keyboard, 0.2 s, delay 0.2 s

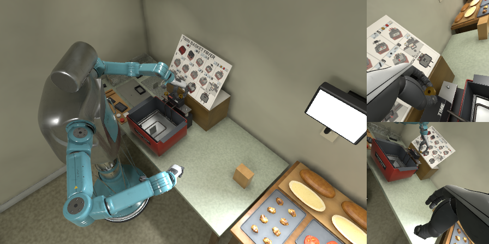R -50 1006 466, 0 100 0, 49 0 87, 58, tips 15 10 124, 21 84 125, 4 83 125. L -24 1071 1052, 0 100 -8, -98 -1 -19, 19, tips 15 -29 124, 21 -64 125, 4 -64 125. Base. Camera 2139, -1 78 62, 100 1 0

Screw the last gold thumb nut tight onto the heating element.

L> d6 f20 s6 x15
